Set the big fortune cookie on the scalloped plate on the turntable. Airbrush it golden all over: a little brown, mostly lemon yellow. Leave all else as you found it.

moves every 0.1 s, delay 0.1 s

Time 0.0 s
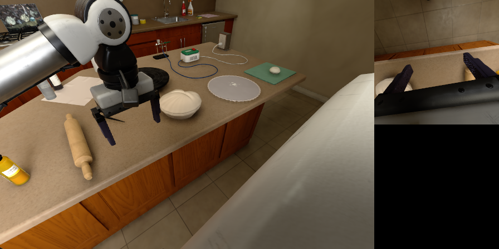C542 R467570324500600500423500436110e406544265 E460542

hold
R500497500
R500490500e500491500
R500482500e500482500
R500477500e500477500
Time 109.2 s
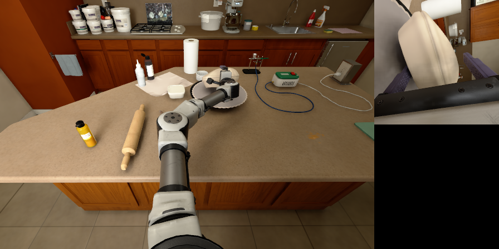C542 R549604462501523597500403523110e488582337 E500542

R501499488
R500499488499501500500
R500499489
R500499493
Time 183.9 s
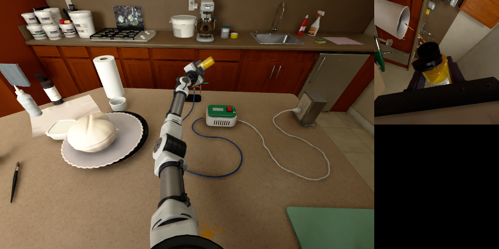C542 R525593475546499589449417525043e484601334 E500542

R507509499501500517500
R506510499500500517500e493491501
R505510500500500517500e494489501
R504510500501500517500
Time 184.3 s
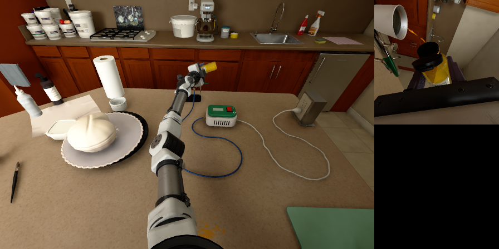C542 R527597475545508589472407523043e482598334 E500542

R504511500501500518500
R502510500500500517500
R500508498500500517500
R499503494501500517500
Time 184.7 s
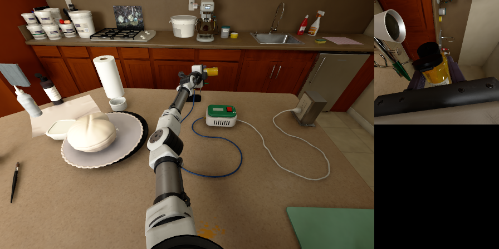C542 R528601475542517589493403522043e482596335 E500542

R497498491501500517500
R497496489500500517500
R496496489500500517500
R496495489501500517500
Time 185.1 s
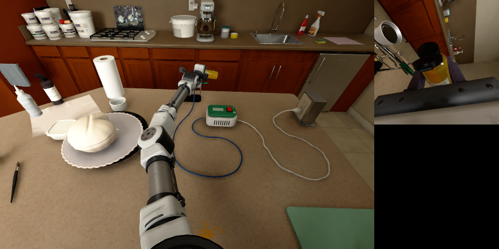C542 R527600471536527589521404520043e473592333 E500542

R496496489501500517500
R496495489501500517500
R496495490501500516500e489487499
R498497494500500510500e494491499
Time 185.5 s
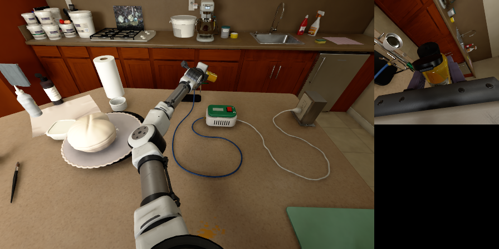C542 R525598466528533590544412518043e468589332 E500542

R499499498e498497499
hold
hold
R499491486501502508500
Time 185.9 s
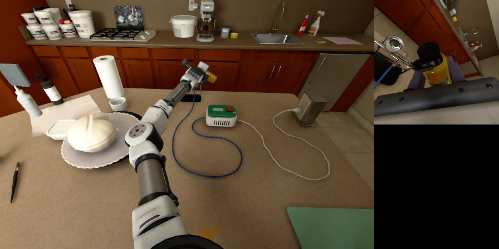C542 R525598465527534590547414518043e467588332 E500542

R498482471503503516500
R497477465503503518500
R498477466503503518500
R498480467502504519500
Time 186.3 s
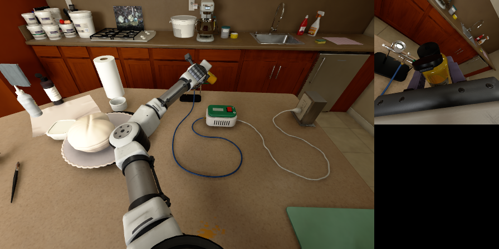C542 R524590454523535591565425513043e459585328 E500542

R496482469502504519500
R494484471503503519500e481474488
R494486474503503519500e483474488
R493488477502504519500
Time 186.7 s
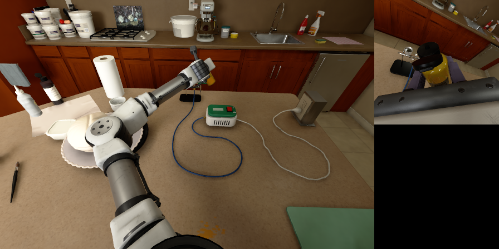C542 R521582440517536592585448505043e447573322 E500542

R492489479502504519500
R491492479503503519500
R492490480503503518500
R491491480503503518500
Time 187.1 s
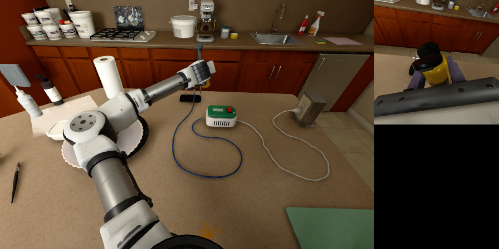C542 R518579432512536592595470499043e443567318 E500542

R489491480503503518500
R484492481502503517500
R476494483502503514500
R465496486501503508500
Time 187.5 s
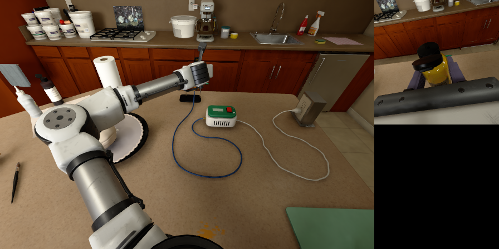C542 R510575423507534594600498493043e436557309 E500542

R457498488e474494467
R451499489500502500500
R448500489500502500500
R446499490500502500500
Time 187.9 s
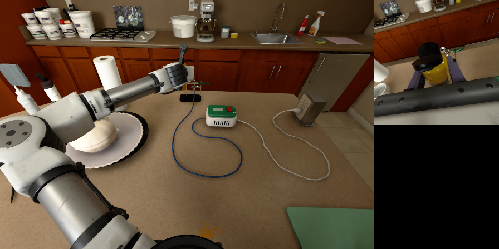C542 R492574419509534594600500491043e427555298 E500542

R446499490500502500500
R446500490500502500500
R446500490500502500500e488489463
R446499490500502500500e493483466
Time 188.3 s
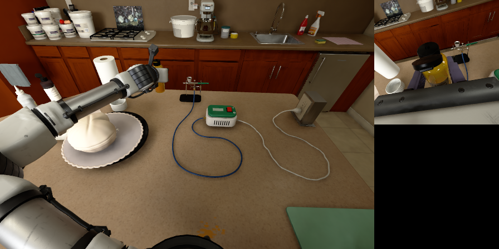C542 R466574415512534593599500487043e417553278 E500542

R450499491500502500500e495486471
R468499494e497494483
Re499499494
hold
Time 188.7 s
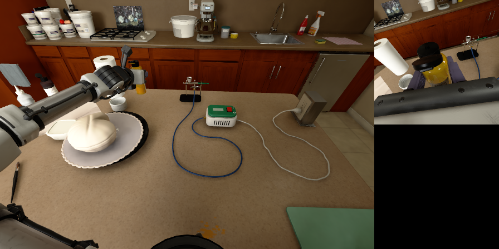C542 R452574412514534593599500485043e416549270 E500542

hold
R500500500
B499502502
B497506504
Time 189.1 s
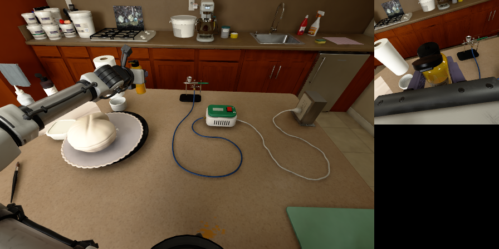C542 R452574412514534593599500486043e416549271 E500542

B495510507
B492514510
B490518513
B488522516
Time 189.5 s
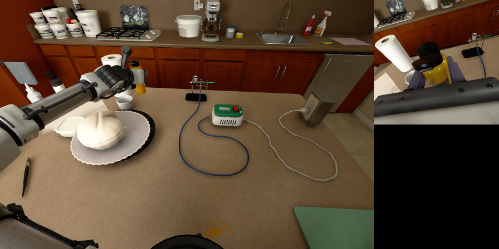C542 R452574412514534593599500486043e417549271 E500542

B486525519
B485528521
B483531523
B481534526
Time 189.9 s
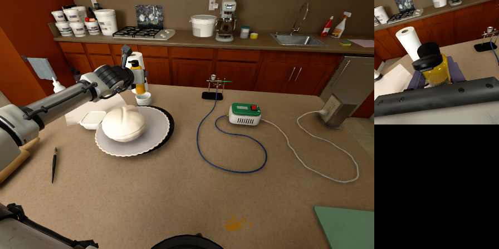C542 R452574412514534593599500486043e416549271 E500542

B479537528
B478539529
B478540530
B477542531
